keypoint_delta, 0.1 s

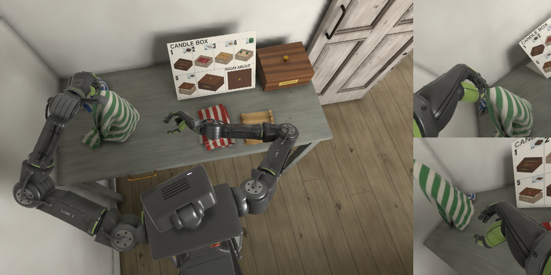R -187 1073 475, -86 46 -23, -26 0 96, 40, tips 15 19 125, 24 74 126, 6 74 125, -10 40 66, -22 40 59. L -413 822 514, -2 96 29, 7 29 -95, 0, tips 16 -46 122, 24 -53 125, 6 -50 123, -10 -43 56, -22 -42 51. Base. Camera 2052, -2 93 36, 100 2 0

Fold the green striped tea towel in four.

R500500500500500496498500504t500500500i500500500m500500500r500500500l500500500 L499500500501500500501500500t501485493i498510496m499505497r500500500l501501500 B499500491
